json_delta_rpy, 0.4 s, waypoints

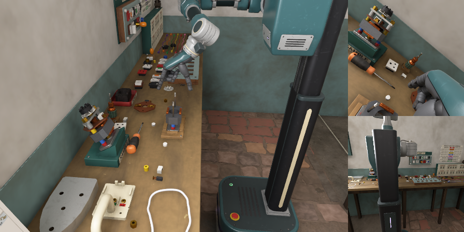R 434 162 976, -1 2 -100, 100 0 -1, 70, tips 15 -11 123, 15 104 124, 6 44 80, -11 40 72, -21 37 68. Base. Camera 347 1040 1375, 9 -86 -51, -100 -10 0

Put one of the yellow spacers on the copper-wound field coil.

{"arm": {"position": {"x": 0.2, "y": -1.7, "z": -0.3}, "rotation": {"roll": 0.0, "pitch": 0.0, "yaw": -0.2}, "grip": 0.70, "thumb": {"thumb_x": 0.4, "thumb_y": 4.5, "thumb_z": 0.7}, "index": {"index_x": -0.1, "index_y": -1.4, "index_z": 0.3}, "middle": {"middle_x": 0.0, "middle_y": -0.4, "middle_z": -5.1}, "ring": {"ring_x": 0.6, "ring_y": -0.3, "ring_z": -6.1}, "little": {"little_x": 0.2, "little_y": 2.2, "little_z": -8.8}}, "base": {"forward": 0.0, "left": -0.2, "turn_left": 0.0}}
